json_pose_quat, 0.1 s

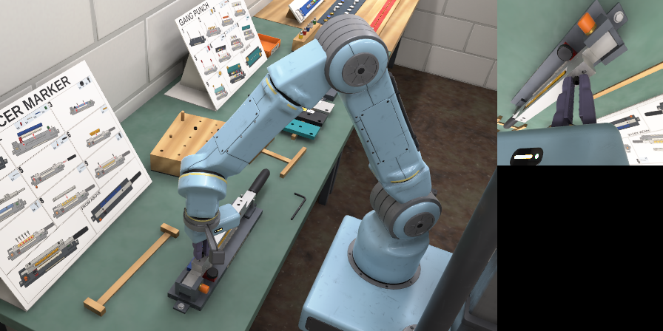R 402 256 947, 0 0 -100, 51 86 0, 8. Base. Camera 85 862 1717, 28 -73 -62, -90 -42 9
{"arm": {"position": [0.402, 0.256, 0.947], "rotation": [0.001, 0.267, 0.964, 0.001], "gripper": 0.008}, "base": [0.000, 0.000, 0.000]}

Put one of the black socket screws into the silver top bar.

{"arm": {"position": [0.403, 0.255, 0.946], "rotation": [0.002, 0.500, 0.866, 0.001], "gripper": 0.000}}
